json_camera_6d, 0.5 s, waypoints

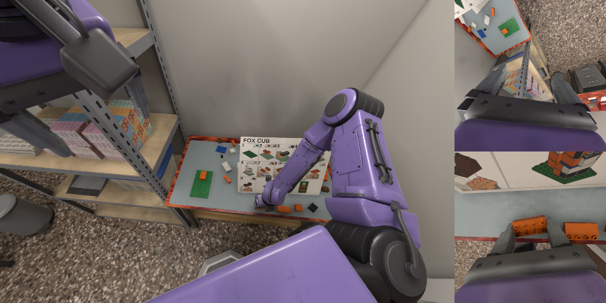R 173 259 736, -1 51 86, 99 -8 6, 63. L -168 -38 206, -22 45 87, -69 56 -46, 94. Base. Camera 757, 0 -63 -78
{"right": {"position": [0.173, 0.259, 0.736], "rotation": [-0.103, -0.854, 0.510, 0.995, -0.082, 0.063], "gripper": 0.063}, "left": {"position": [-0.168, -0.038, 0.206], "rotation": [0.693, 0.697, -0.183, -0.686, 0.560, -0.465], "gripper": 0.094}, "base": [0.000, 0.000, 0.000]}

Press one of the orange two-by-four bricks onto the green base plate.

{"right": {"position": [0.133, 0.228, 0.723], "rotation": [-0.077, -0.856, 0.512, 0.997, -0.061, 0.047], "gripper": 0.052}, "left": {"position": [-0.168, -0.038, 0.206], "rotation": [0.693, 0.697, -0.183, -0.686, 0.560, -0.465], "gripper": 0.094}, "base": [0.000, 0.000, 0.000]}
